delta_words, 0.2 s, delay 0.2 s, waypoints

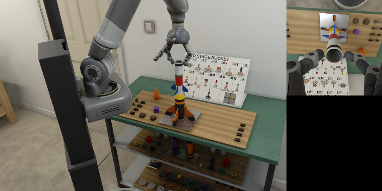R 139 531 1253, 0 100 1, -87 -1 50, 48, tips 0 -36 176, 30 120 161, 0 34 178, -30 122 159. Base. Camera 912, -4 50 87, 100 9 0

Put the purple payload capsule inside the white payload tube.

R left 40 up 40 away 30 tipaway 0 close 6t500503500i500505495m500494499r500501499 B500500500
